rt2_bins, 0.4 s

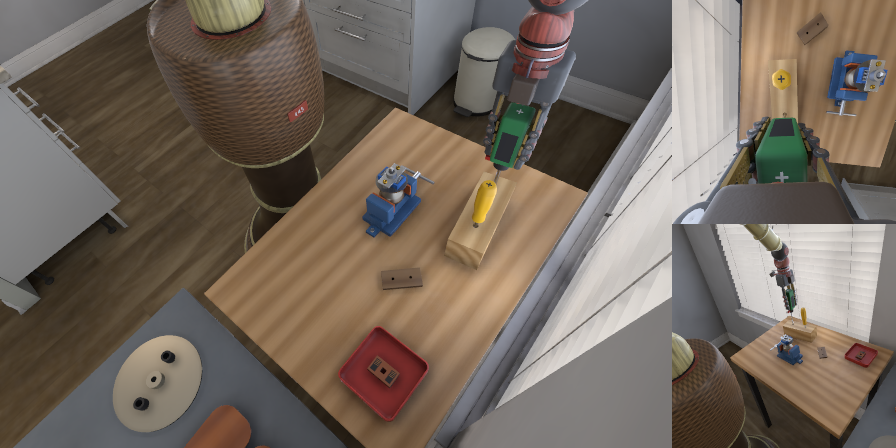R 672 105 209, 2 -3 -100, -98 -21 -2, 41. Camera 840 -403 737, -46 31 -83, 71 70 -13

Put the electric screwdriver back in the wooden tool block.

0 128 129 96 128 128 128 193
